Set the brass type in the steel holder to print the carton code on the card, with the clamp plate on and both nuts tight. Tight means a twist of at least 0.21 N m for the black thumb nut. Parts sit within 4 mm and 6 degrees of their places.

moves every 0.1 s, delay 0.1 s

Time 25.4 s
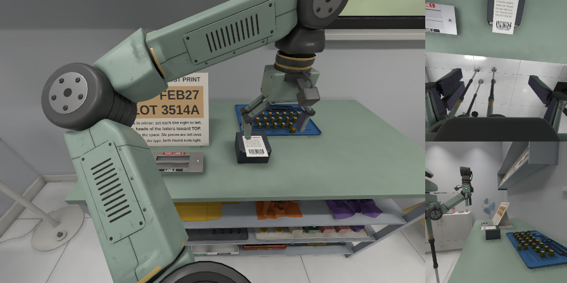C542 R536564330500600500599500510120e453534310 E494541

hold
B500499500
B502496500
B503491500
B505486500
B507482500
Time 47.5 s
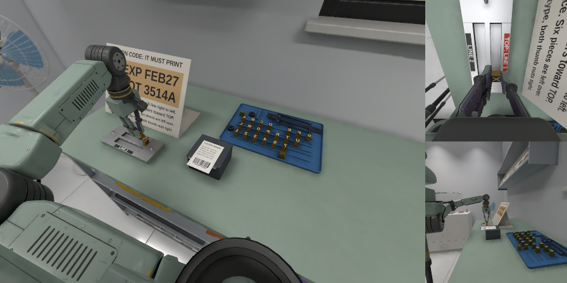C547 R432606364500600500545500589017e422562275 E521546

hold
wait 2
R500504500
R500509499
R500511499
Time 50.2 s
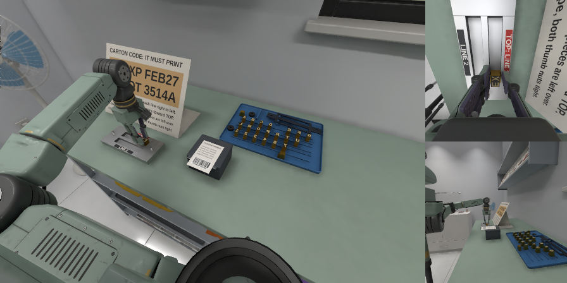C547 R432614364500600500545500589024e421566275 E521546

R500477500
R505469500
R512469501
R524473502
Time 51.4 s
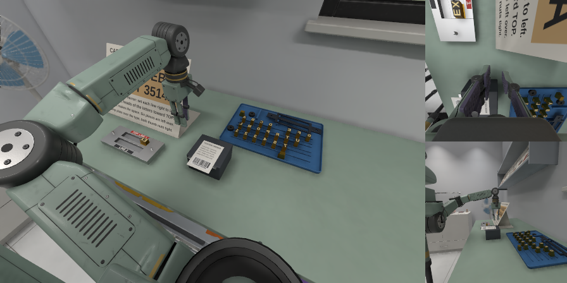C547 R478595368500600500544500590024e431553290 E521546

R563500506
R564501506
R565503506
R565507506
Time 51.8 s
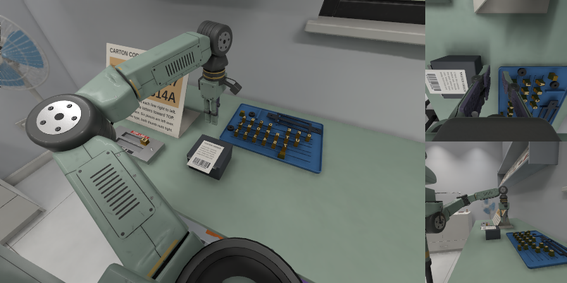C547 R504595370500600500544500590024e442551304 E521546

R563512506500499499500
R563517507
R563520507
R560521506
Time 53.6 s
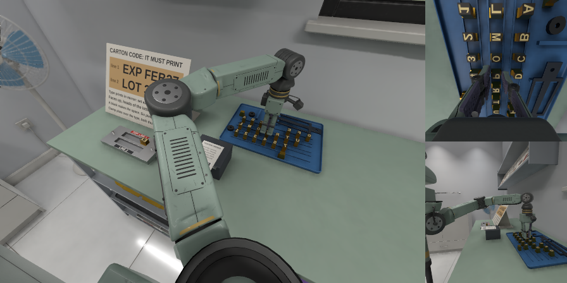C547 R554613375500600500544500590024e476556329 E521546

R500505500
R500503499500500500490
hold
hold
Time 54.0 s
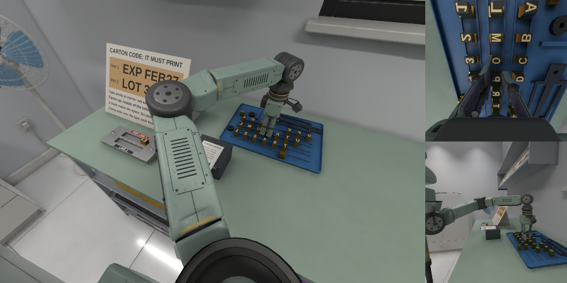C547 R554615375500600500544500590021e476557329 E521546

hold
hold
R500500500500500500494
R500498500
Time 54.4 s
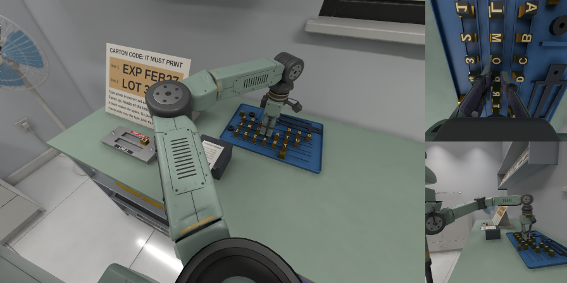C547 R554615375500600500544500590018e476557329 E521546

R500486500
R500473500
R500466500
R499467500
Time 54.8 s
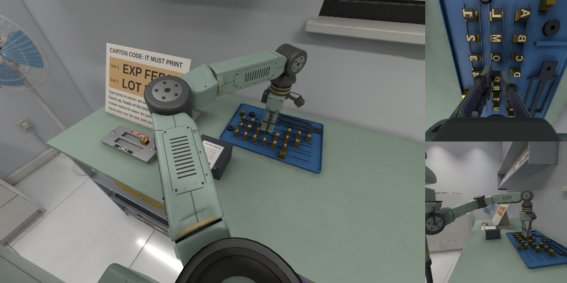C547 R554608375500600500544500590017e477555329 E521546

R492471500
R483474499
R467480497
R454484496
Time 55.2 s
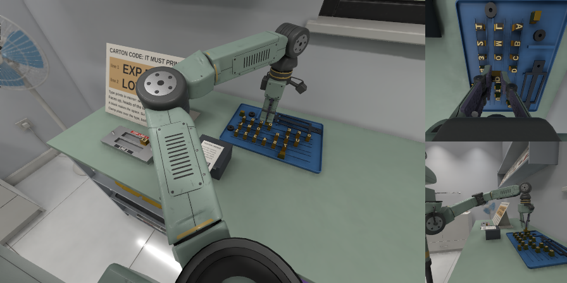C547 R549596375500600500544500590017e475549326 E521546

R442489495
R437494495
R434498495
R433499495
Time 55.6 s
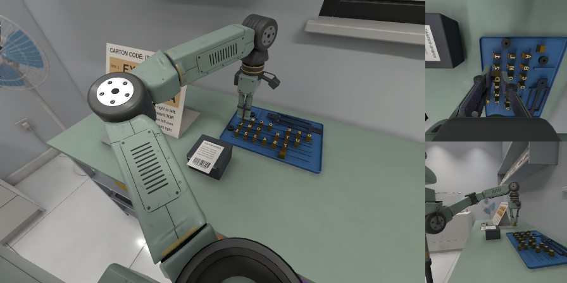C547 R525592373500600501544499590017e459548317 E521546

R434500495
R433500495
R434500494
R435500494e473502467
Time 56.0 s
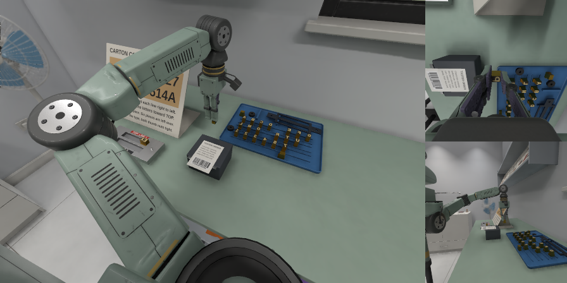C547 R497592371500600500544500590017e442550304 E521546

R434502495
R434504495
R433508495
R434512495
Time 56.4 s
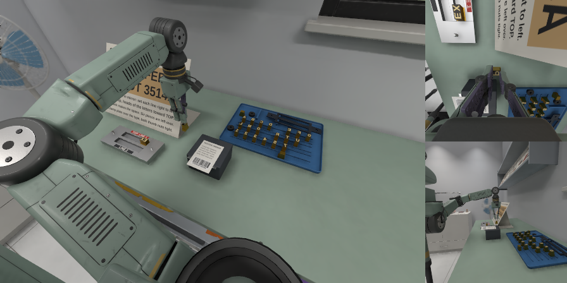C547 R470593368500600500544500590012e432552291 E521546

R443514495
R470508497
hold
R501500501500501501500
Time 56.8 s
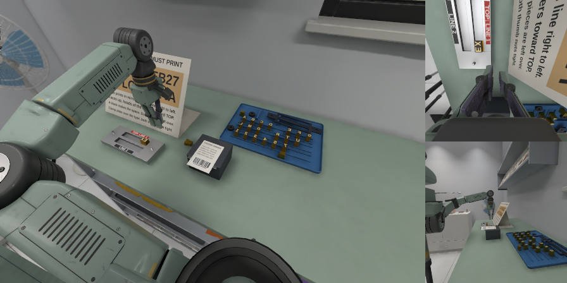C547 R451597367501600500544500590012e426557282 E521546

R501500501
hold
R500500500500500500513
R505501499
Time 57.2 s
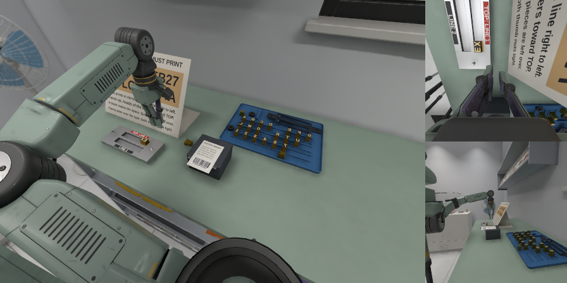C547 R452597367500600500545500590012e426556283 E521546

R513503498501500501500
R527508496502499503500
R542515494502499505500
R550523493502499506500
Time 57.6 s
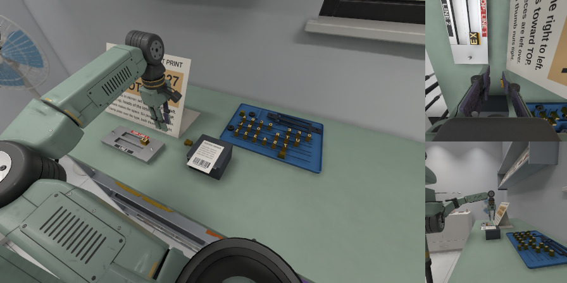C547 R459600366497600502544500590025e426556283 E521546

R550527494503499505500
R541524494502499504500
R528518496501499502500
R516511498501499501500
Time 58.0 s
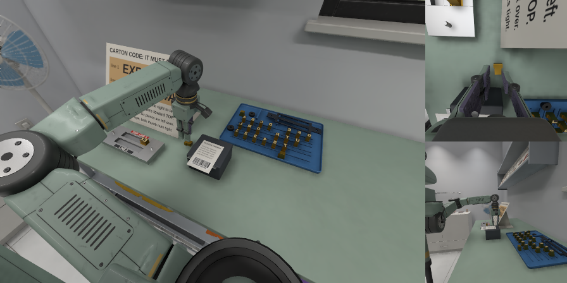C547 R478610363489599504543500590025e429557288 E521546

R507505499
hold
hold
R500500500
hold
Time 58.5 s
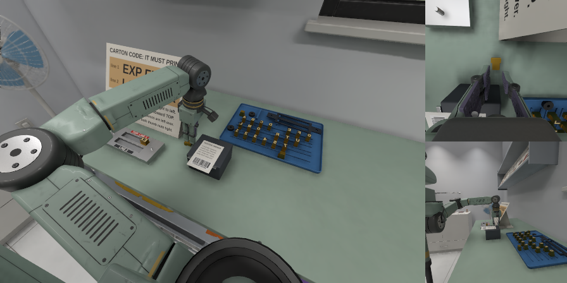C547 R481612363489599505542500591025e430557290 E521546

hold
R501505499
R502510499
R501514499
R499515500
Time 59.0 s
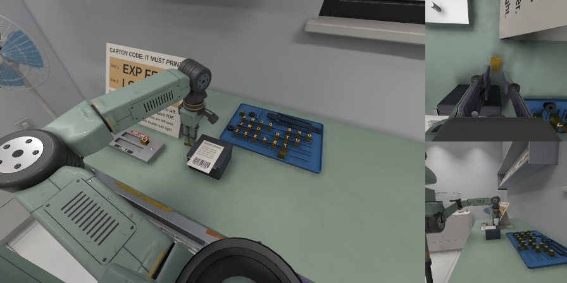C547 R481614363489599505542500591025e429558290 E521546

R498514501
R499510501
R500506500
R500504500
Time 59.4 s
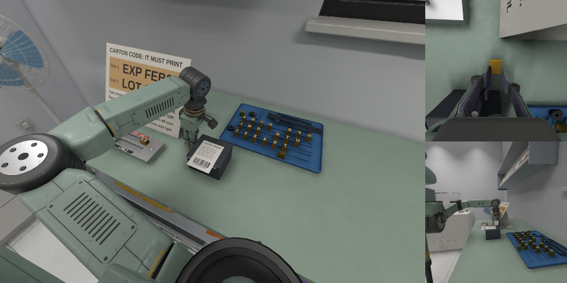C547 R481619363489599505542500591025e429561290 E521546

hold
hold
R500500500500500500488
hold
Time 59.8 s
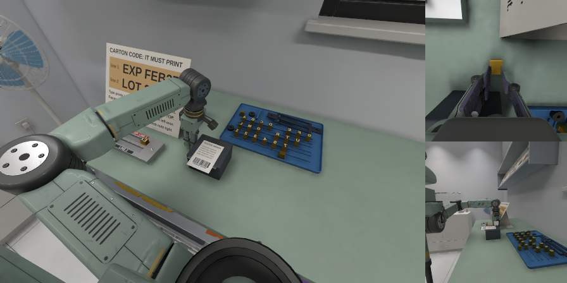C547 R481620363489599505542500591025e429561290 E521546

hold
hold
hold
hold
R500497500500500500492
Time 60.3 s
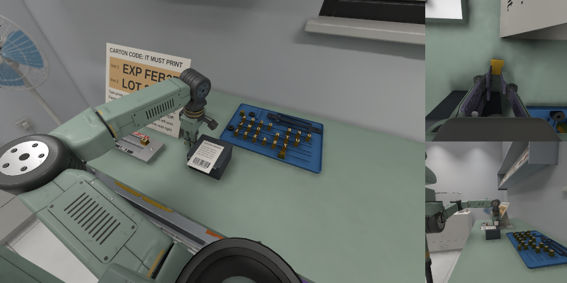C547 R481620363489599505542500591018e429561290 E521546

R500484500
R500470500
R500464500
R499465500
